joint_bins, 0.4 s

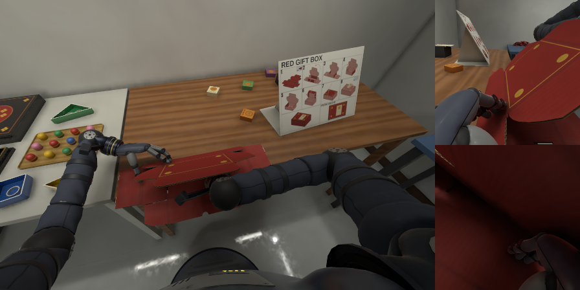R joints 53 27 -92 129 11 -98 91, 390 -28 792, 8 1 -100, 99 7 8, 96, tips 15 -10 122, 21 106 124, 4 106 125, -13 107 122, -28 104 102. L joints 30 26 -15 72 100 -102 -41, 456 164 824, -57 -45 -68, -34 89 -30, 96, tips 15 12 123, 21 -105 124, 4 -106 125, -13 -107 122, -28 -104 102. Torso joints 642. Base. Head -9 52. Camera 122 -12 1347, 62 -9 -78, -15 -99 0

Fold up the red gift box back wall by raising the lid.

128 128 128 128 128 128 128 230 128 128 128 128 128 128 128 128 128 128 128 128 128 128 128 130 130 124 135 120 128 121 255 128 128 128 128 128 128 128 128 128 128 128 128 128 128 128 128 128 128 128 128 128
